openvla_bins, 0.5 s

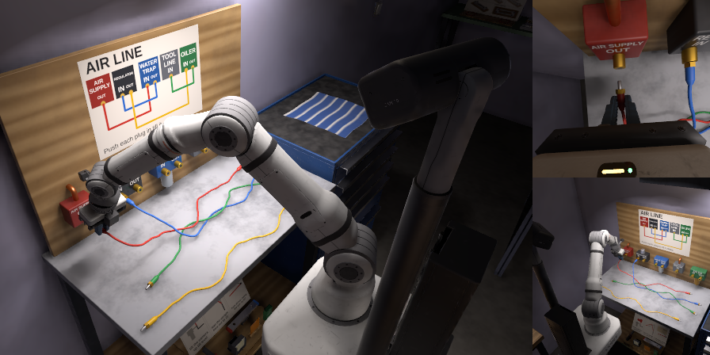R -454 140 1165, -31 61 73, 61 -46 65, 13. Base. Camera 975, 5 -79 -61

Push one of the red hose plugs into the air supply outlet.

113 120 138 125 132 127 0 128 128 128
